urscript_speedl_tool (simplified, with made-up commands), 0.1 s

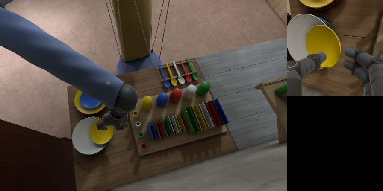R -154 810 175, -28 96 -8, 92 29 25, 38, tips 0 -31 176, 15 30 179, -15 29 178. Base. Camera 927, 1 92 39, 100 -1 0

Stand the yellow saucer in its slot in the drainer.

speedl(in_tool([0.007, 0.013, 0.097, 0.00, 0.00, 0.00]), a=5)
rq_move(209)
set_thumb([0.000, 0.000, 0.000])
set_index([0.000, 0.000, 0.000])
set_middle([0.000, 0.000, 0.000])
set_base([0.000, 0.000, 0.00])
